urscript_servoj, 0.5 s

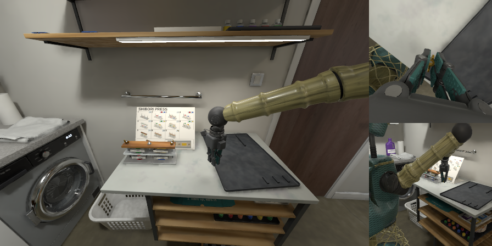R joints 152 42 30 124 -57 -64 34, 586 -247 112, -1 -1 -100, 28 -96 1, 12. Torso joints 457. Base. Camera 141 -17 539, 89 -16 -43, -18 -98 0
servoj([2.6611, 0.7370, 0.5218, 2.1638, -0.9982, -1.1170, 0.5865])
rq_move(228)
set_torso([0.457])
set_base([0.000, 0.000, 0.0000])

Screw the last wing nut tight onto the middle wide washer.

servoj([2.4444, 0.5660, 0.8120, 1.9667, -0.9505, -1.1772, 0.0317])
rq_move(238)
set_base([0.000, 0.000, 0.0004])
